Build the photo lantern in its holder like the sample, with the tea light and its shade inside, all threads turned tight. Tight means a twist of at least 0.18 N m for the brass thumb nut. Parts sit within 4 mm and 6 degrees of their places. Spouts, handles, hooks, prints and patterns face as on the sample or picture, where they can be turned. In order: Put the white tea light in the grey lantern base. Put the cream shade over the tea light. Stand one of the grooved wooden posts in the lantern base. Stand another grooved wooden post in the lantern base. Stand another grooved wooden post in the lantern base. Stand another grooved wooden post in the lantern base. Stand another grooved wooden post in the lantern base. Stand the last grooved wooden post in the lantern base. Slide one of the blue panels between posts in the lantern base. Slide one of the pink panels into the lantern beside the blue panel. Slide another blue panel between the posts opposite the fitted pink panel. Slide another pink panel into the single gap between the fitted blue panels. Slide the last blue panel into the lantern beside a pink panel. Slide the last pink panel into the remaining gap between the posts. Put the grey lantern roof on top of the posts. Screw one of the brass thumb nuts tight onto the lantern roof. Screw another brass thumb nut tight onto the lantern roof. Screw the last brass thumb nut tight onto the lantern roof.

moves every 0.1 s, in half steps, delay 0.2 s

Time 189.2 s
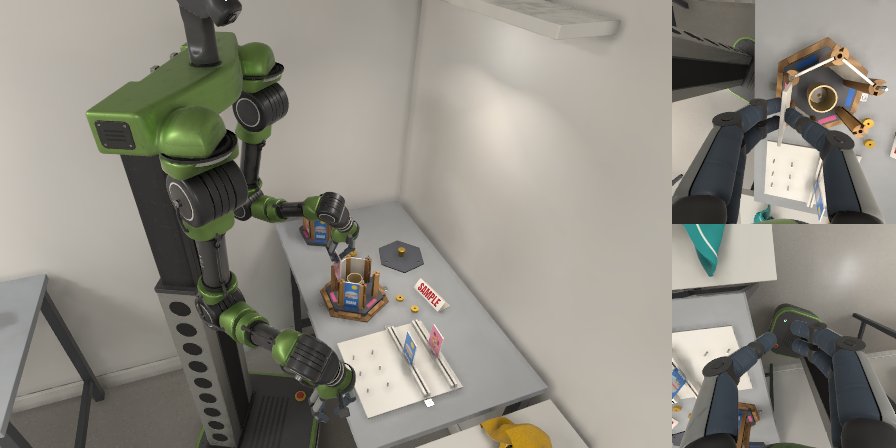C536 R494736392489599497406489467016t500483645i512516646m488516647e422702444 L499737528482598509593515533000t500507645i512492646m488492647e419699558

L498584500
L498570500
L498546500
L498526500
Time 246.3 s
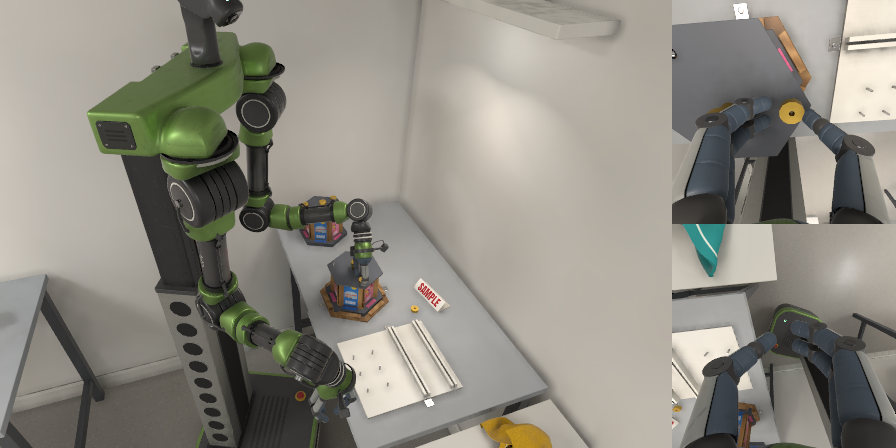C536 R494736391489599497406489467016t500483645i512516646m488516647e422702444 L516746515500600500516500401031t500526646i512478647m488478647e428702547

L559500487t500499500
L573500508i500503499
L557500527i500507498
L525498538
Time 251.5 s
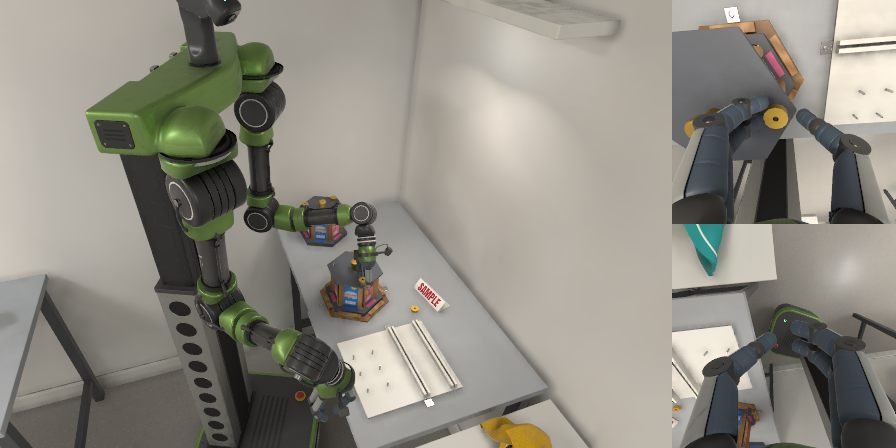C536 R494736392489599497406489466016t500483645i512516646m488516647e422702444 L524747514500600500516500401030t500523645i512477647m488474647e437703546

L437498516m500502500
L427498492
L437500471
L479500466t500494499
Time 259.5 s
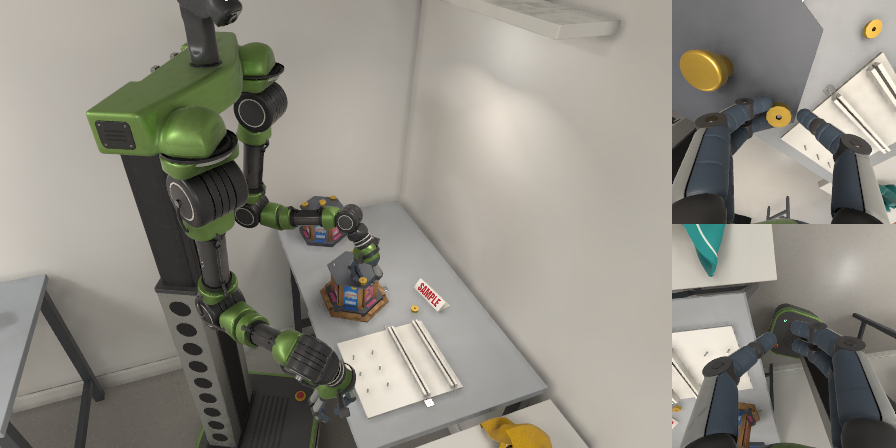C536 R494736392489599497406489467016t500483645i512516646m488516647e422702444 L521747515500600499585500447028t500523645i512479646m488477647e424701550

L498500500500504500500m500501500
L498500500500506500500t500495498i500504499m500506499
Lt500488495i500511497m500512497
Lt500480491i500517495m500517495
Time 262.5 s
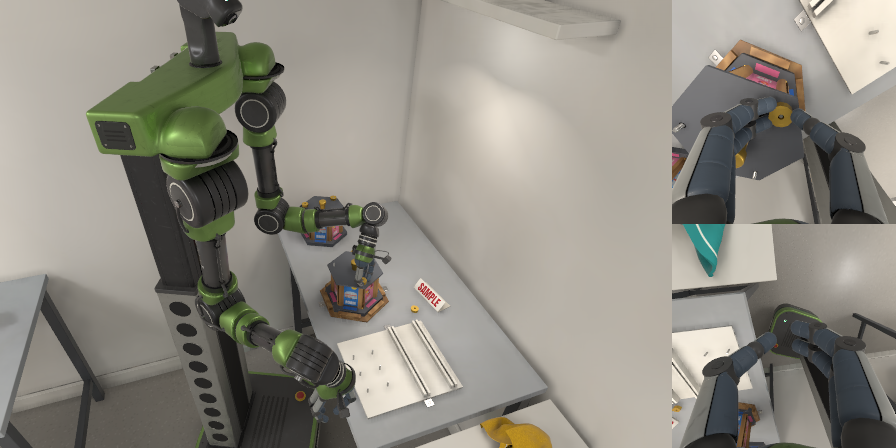C536 R494736392489599497406489467016t500483645i512516646m488516647e422702444 L520747514500600500456499410017t500516644i512484646m488480646e443703544

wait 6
Lt500481491i500513495m500515495
L498498504500498500500t500490496i500507498m500507498
L498496504500496500500t500501500i500500501m500500501
L498496504500494500500t500502500i500498500m500498500
L498498504500490500500t500499500i500499500m500499500
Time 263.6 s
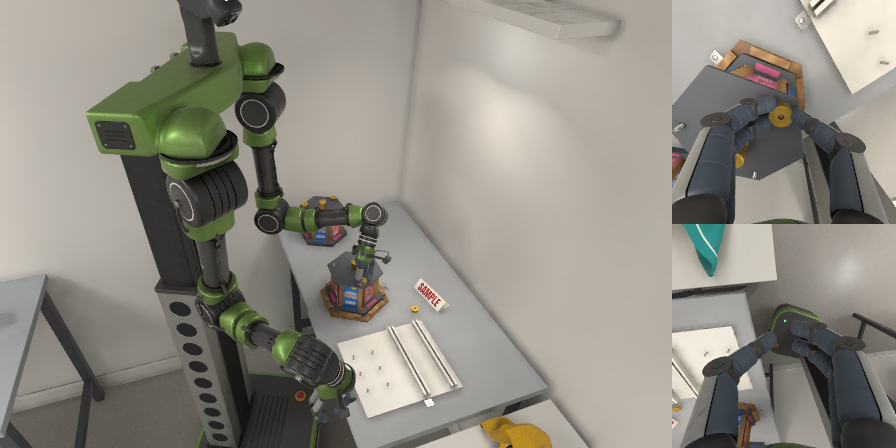C536 R494736392489599497406489467016t500483645i512516646m488516647e422702444 L520747514500600500457500410019t500517645i512483646m488480646e443703544

L498500504500472500500t500500499i500498499m500499499
L498500504500450498500t500502500i500497500m500497500
L500500504500424498500t500502499m500499500
L500500502500404500500
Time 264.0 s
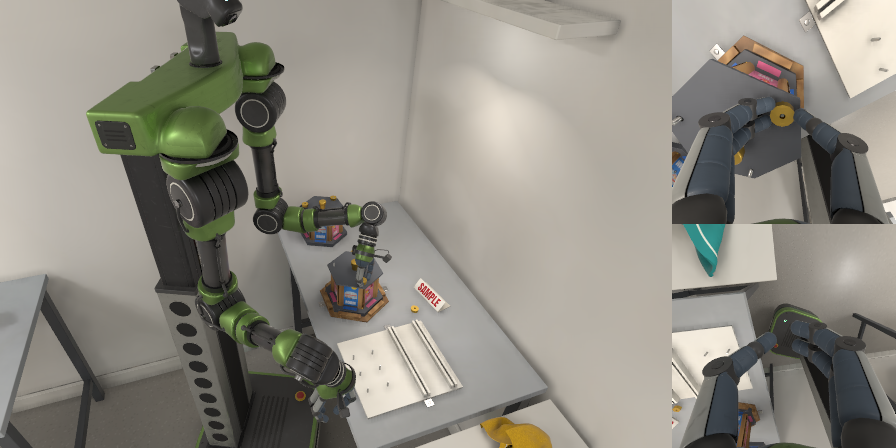C536 R494736392489599497406489467016t500483645i512516646m488516647e422702444 L520747514500600500471500404023t500520645i512481646m488478646e441703545

L500498502500394500500
L500498502500390498500
L500498502500388498500t500499500
L498498502500390498500t500503501i500503501m500503501
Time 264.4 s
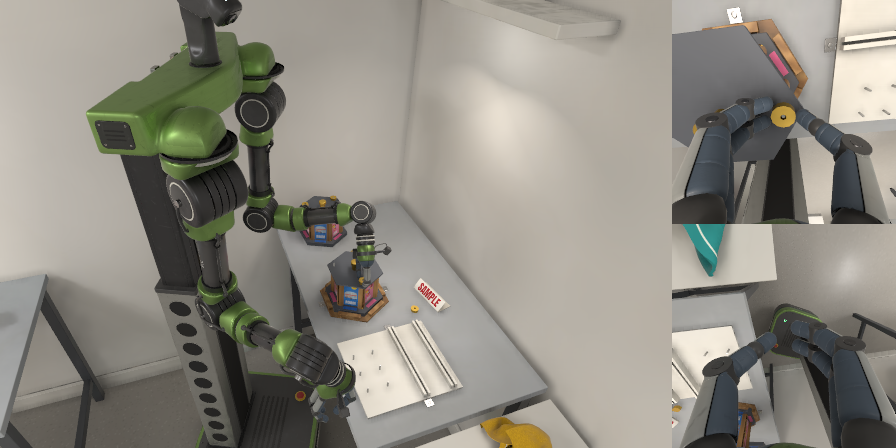C536 R494736392489599497406489467016t500483645i512516646m488516647e422702444 L520747515499600500529501404026t500522644i512479646m488478646e431702547

L500498502500400498500m500504501
L500498500500416498500i500504500m500504500
L500498500500446498500i500505500m500506500
Lt500497500i500502499m500503499
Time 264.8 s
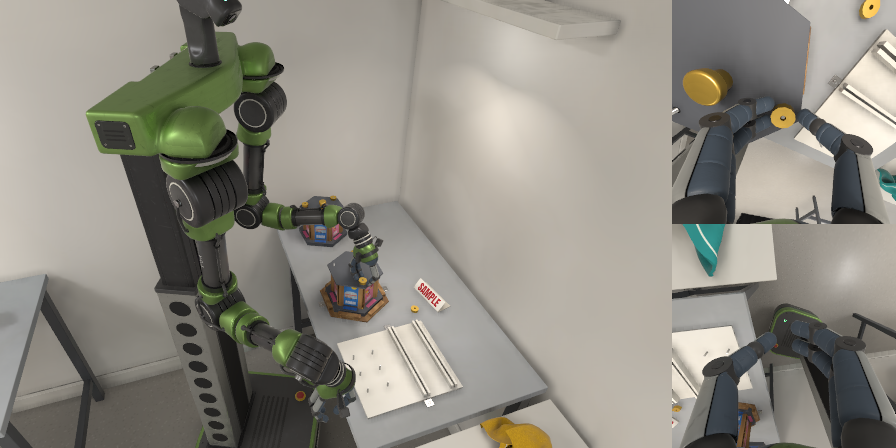C536 R494736392489599497406489467016t500483645i512516646m488516647e422702444 L520747515499600500578501438026t500524645i512482647m488480647e425701550

Lt500490497i500507497m500509497
L500500498500500500500t500482494i500512495m500515494
Lt500480491i500515493m500518492
L500498498i500513495m500519493
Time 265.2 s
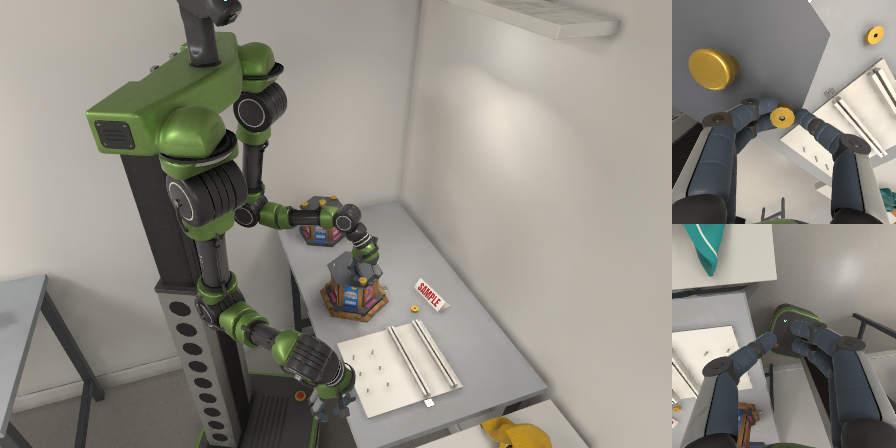C536 R494736392489599497406489467016t500483645i512516646m488516647e422702444 L520747515500600500585500447017t500518644i512486645m488481647e424701551

L498498498t500483493i500513495m500521492
Lm500522492
L498498498500512500500
L498498498500530500500i500511496
L498498496500550500500
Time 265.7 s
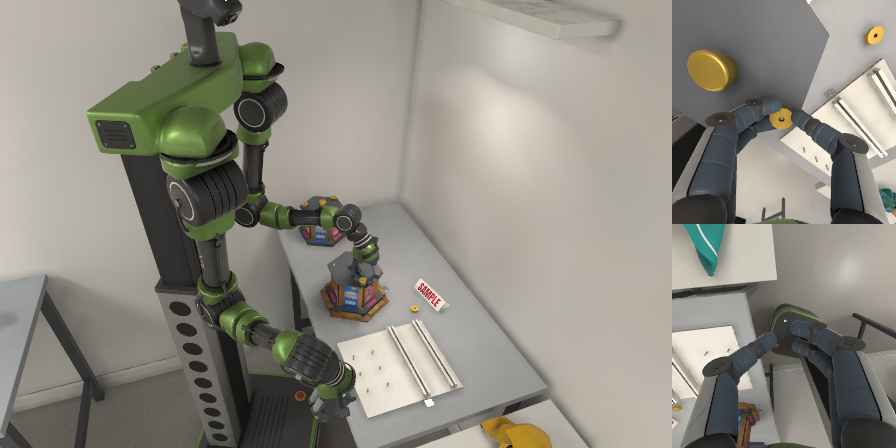C536 R494736392489599497406489467016t500483645i512516646m488516647e422702444 L521747515500600500585500447014t500516643i512489644m488481647e424701551

L496498496498562500500
L496498496498570500500t500488496i500506498m500517494
L496498498498572500500t500487495i500507497m500518493
L494498499500574500500t500484493i500509496m500520492
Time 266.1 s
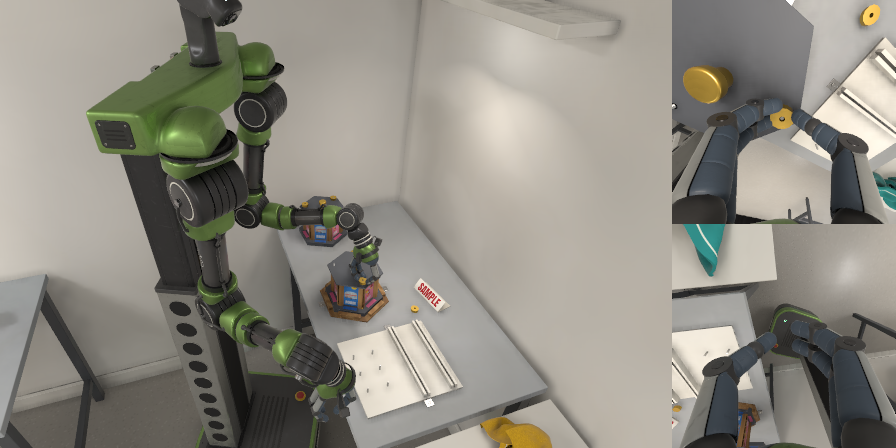C536 R494736392489599497406489467016t500483645i512516646m488516647e422702444 L521747515500600501567500425014t500517643i512490645m488482647e426701549

L494498499500572500500t500482492i500510496m500521491
L494498499500572500500
L494498501498572502500
L492498501500574502500
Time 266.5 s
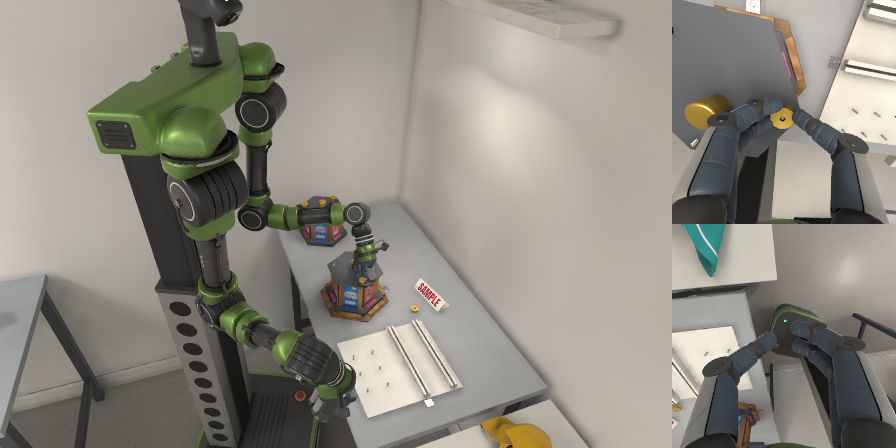C536 R494736392489599497406489467016t500483645i512516646m488516647e422702444 L521747515501600501530500405014t500517644i512490645m488482647e431702547

L492498503500574502500
L492500503500572500500
L492498505500572502500
L492498505500560502500
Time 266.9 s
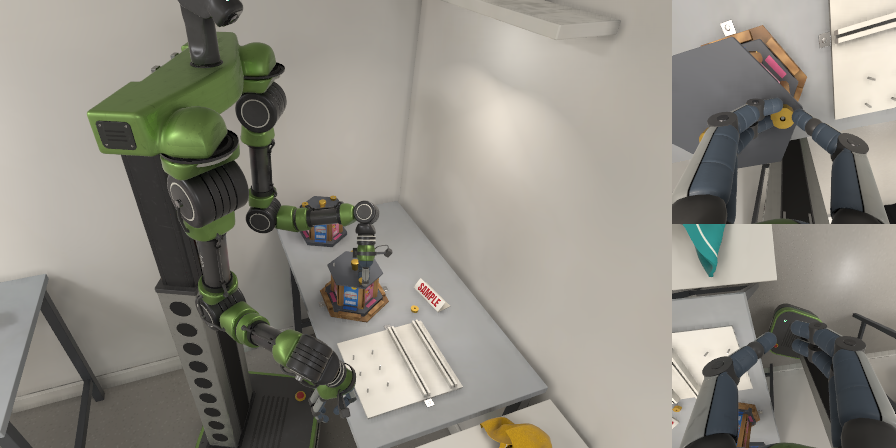C536 R494736391489599497406489467016t500483645i512516646m488516647e422702444 L521747514501600500488500401014t500517644i512490645m488482647e438703545

L492498505500538502500
hold
hold
hold
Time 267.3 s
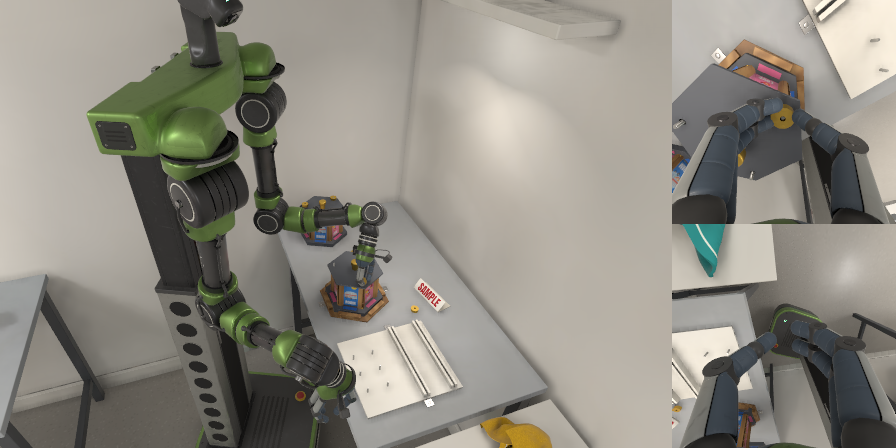C536 R494736391489599497406489467016t500483645i512516646m488516647e422702444 L520747514501600500458500409014t500518644i512490645m488482647e443703544

L496498502500500500500
hold
hold
hold
L498498502500500500500
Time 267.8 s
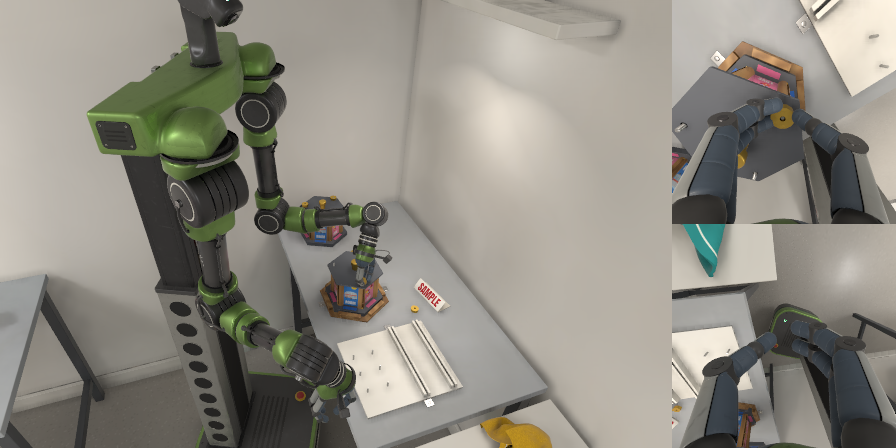C536 R494736392489599497406489467016t500483645i512516646m488516647e422702444 L520747514501600499458500409014t500517644i512490645m488482647e443703545

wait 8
L494498505500500500500t500490496i500505498m500512496
L493498507502498500500t500499500i500501500m500501500
Lt500501500i500499500m500499500
L493498507502492502500
